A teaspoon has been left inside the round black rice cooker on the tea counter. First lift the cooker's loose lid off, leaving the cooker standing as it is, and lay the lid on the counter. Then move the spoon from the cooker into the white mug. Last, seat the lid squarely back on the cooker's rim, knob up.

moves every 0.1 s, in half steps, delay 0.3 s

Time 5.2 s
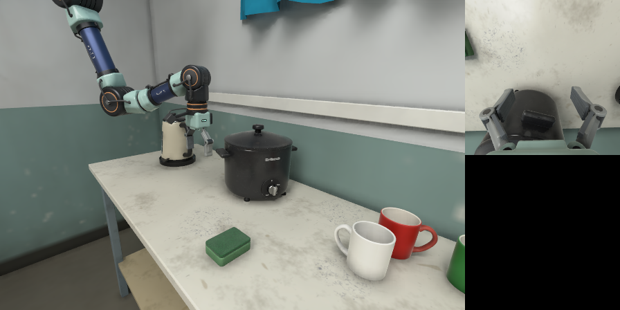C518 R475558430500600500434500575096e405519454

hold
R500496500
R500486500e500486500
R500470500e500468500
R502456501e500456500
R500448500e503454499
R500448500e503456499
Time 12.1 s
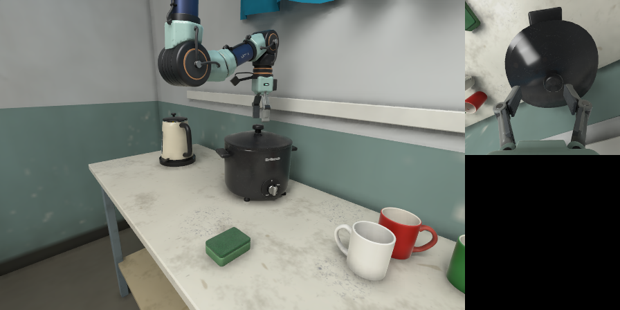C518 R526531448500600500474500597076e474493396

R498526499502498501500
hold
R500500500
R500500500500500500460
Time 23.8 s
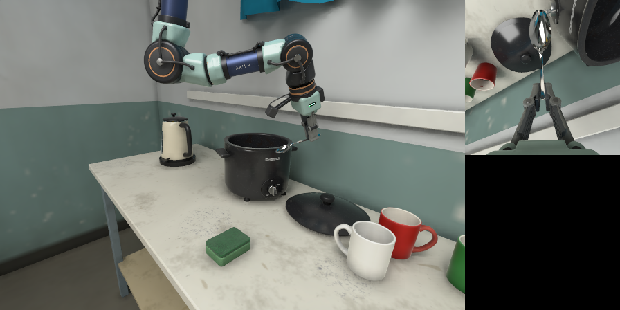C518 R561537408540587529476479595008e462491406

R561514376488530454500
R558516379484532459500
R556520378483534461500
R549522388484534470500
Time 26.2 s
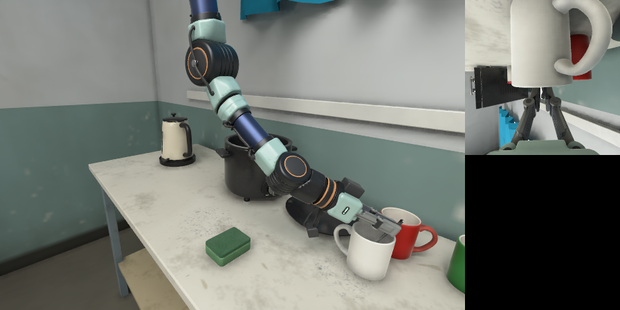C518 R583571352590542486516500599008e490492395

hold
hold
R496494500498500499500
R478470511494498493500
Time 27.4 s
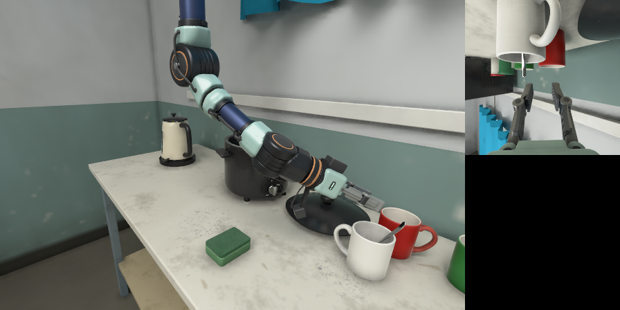C518 R577561364590544503495503600035e478493405

R500508586484466560510
R499514588480478561500
R499520588475488561511
R499530584470500557500
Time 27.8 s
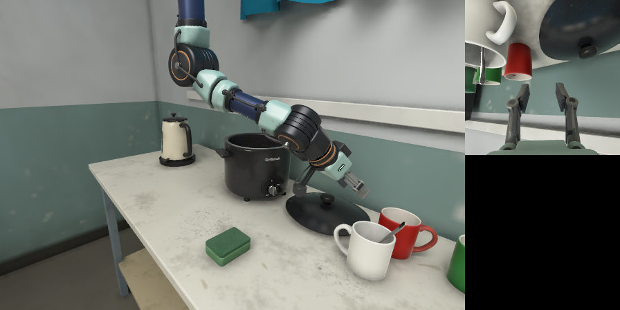C518 R577562380566570526466498594049e478493404

R501538578469510554508
R499552566473520550500
R499556549480522544500
R497538529489516528500
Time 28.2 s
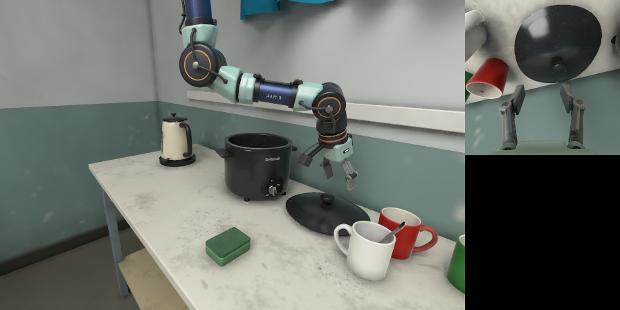C518 R577566398529594516458497591065e487493401

R498512510
R496502500501500503500
hold
hold
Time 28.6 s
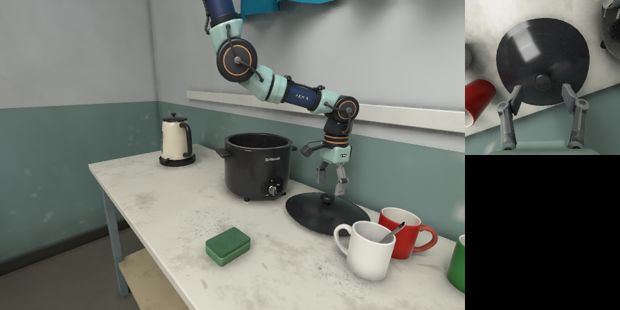C518 R577577409501600500471501596070e505490404

R500526500500500500493
R500550500500500500490
R500552500
R502538501
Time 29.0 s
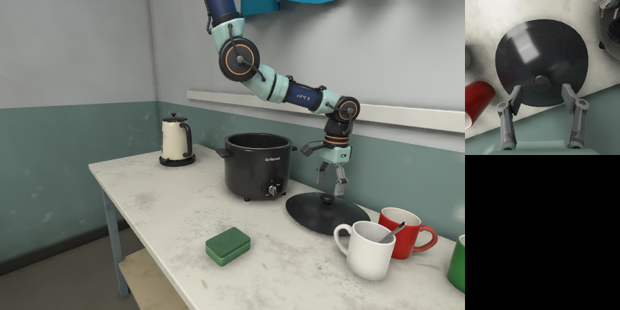C518 R576577409500600500471500596070e506490404

R502520501
R500506500
hold
R500500500500500500460
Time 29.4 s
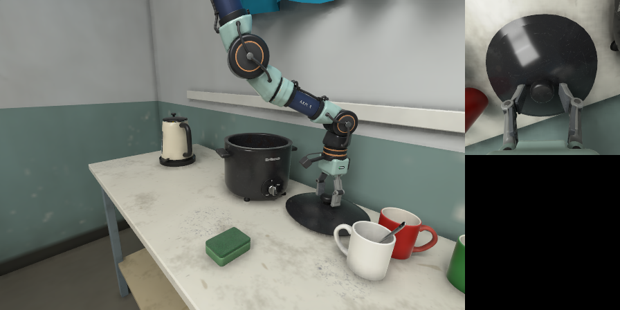C518 R576586409500600500471500596060e512487405

R500500500500500500460
R500500500500500500460
R500500500500500500460
R500500500500500500490
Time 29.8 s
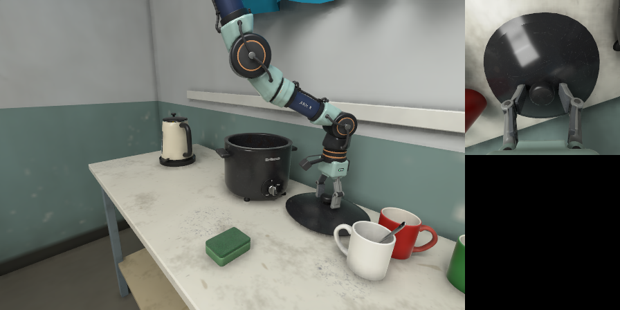C518 R576587409500600500471500596059e512487405

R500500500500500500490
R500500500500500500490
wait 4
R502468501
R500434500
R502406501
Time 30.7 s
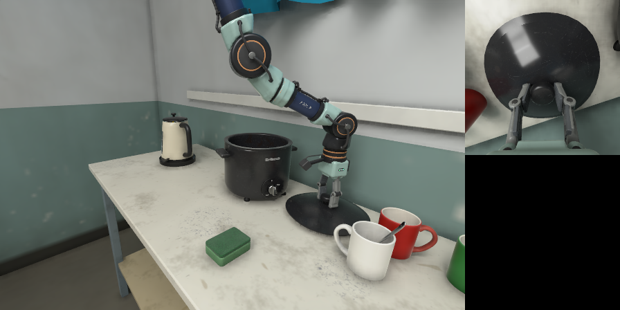C518 R576587409500600500471500596043e512487405

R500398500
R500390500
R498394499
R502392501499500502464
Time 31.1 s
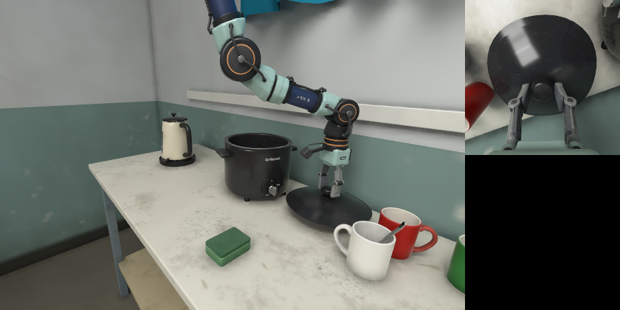C518 R576576409501600500472500596044e505490404

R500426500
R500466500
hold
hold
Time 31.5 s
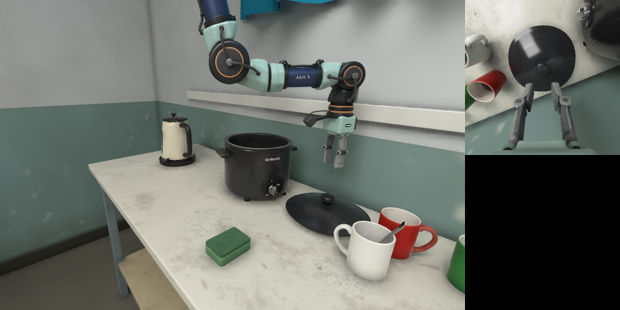C518 R576553409501600500471500596033e500491404

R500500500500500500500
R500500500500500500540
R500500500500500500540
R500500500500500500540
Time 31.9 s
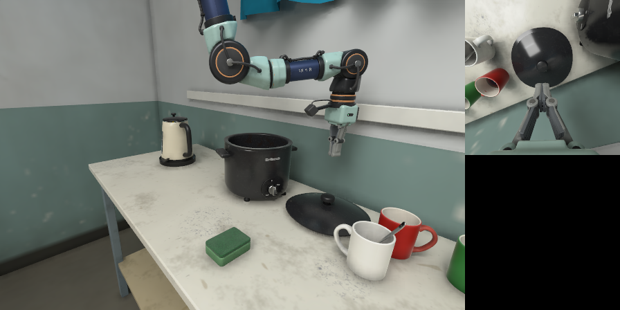C518 R576549409500600500471500596000e500491404

R500500500500500500540
R500500500500500500540
R500500500500500500532
hold
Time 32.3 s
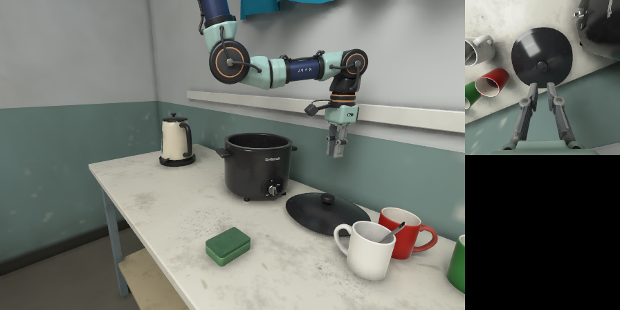C518 R576549409500600500471500596024e500491404

hold
R500522500
R500560500
R500592500
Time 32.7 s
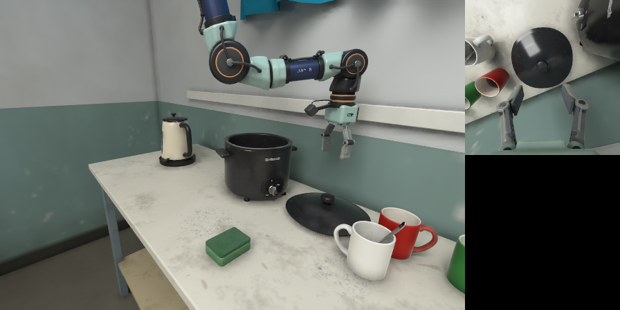C518 R576549409500600500471500596070e500491404

R501606498
R501610498
R501606498
R498594499
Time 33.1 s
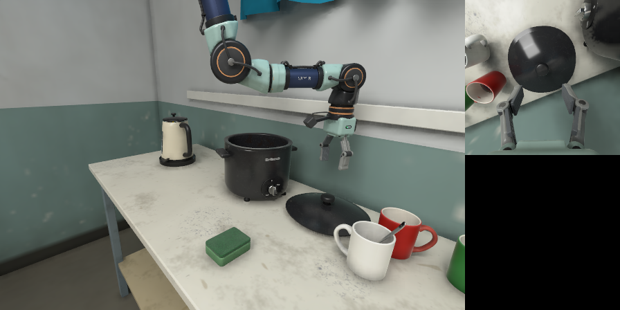C518 R577560409500600500471500596070e501491404

R500568500501500498500
R500542500501500498460
R502518501501500498460
R500504500500500500460
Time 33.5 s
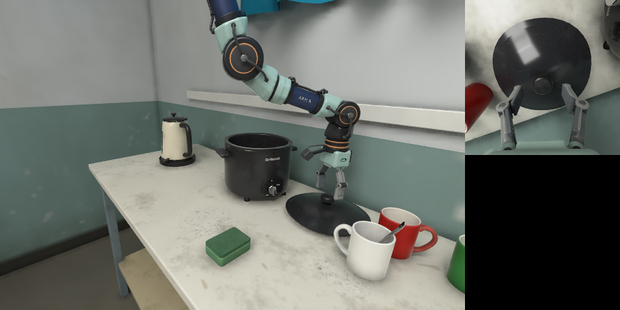C518 R577582408499600500471500596070e509489404

R500500500500500500460
R500500500500500500460
R500500500500500500490
R500500500500500500490
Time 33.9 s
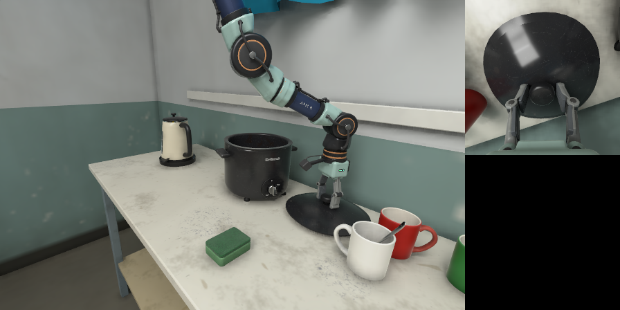C518 R577587408500600500471500596044e513487404

R500500500500500500490
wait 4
R500468500
R500432500
R502404501
R502398501
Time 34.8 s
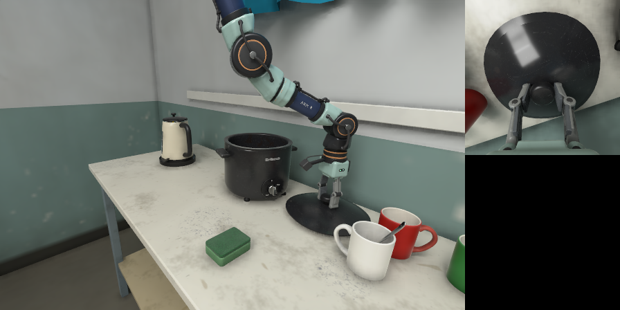C518 R577587408500600500472500596043e513487404

R502390501
R500392500
R502390501
R499390502
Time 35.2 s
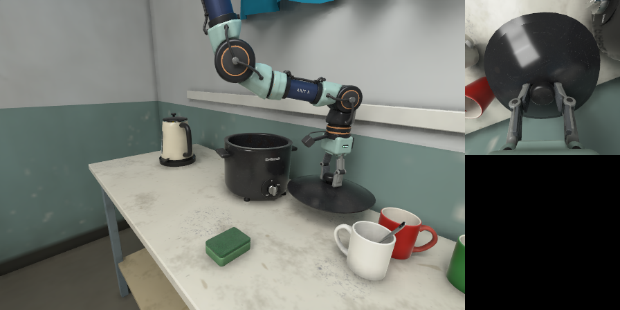C518 R576567408500600500471500596043e503490404

R493394508
R482404519
R456434540
R432470561
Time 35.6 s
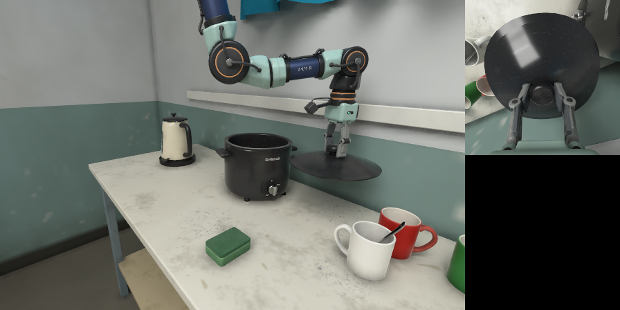C518 R576545409500600500471500596043e500491404

R418494570
R420494571
R417496572
R416498574
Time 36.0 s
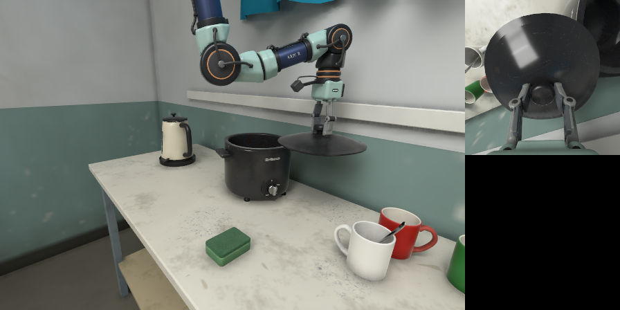C518 R566534418500600499472501596043e494492405

R414498573
R414498573
R417500572
R420504571
